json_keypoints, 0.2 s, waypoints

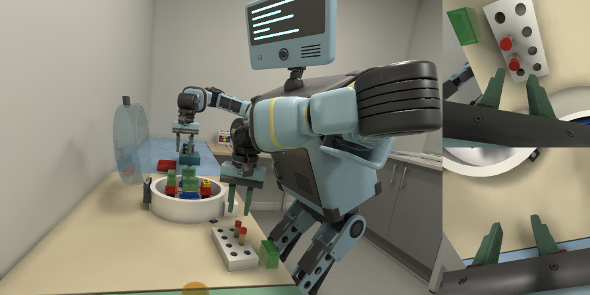R 452 -254 171, 0 0 -100, 99 -16 0, 41. L 380 205 106, -1 -1 -100, 83 -55 0, 32. Base. Camera 640 729 366, -34 -93 -17, -94 33 10
{"right": {"points": [451.6, -253.5, 290.7, 421.3, -248.7, 170.7, 481.9, -258.4, 170.7]}, "left": {"points": [380.7, 206.5, 225.5, 401.7, 191.2, 105.6, 358.5, 219.8, 105.5]}, "base": [0.0, 0.0, 0.000]}

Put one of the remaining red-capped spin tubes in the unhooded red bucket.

{"right": {"points": [451.7, -253.3, 290.9, 421.4, -248.5, 170.9, 482.0, -258.2, 170.9]}, "left": {"points": [379.5, 214.4, 223.5, 401.5, 200.9, 103.5, 357.1, 227.6, 103.6]}, "base": [-0.1, 0.4, 0.000]}
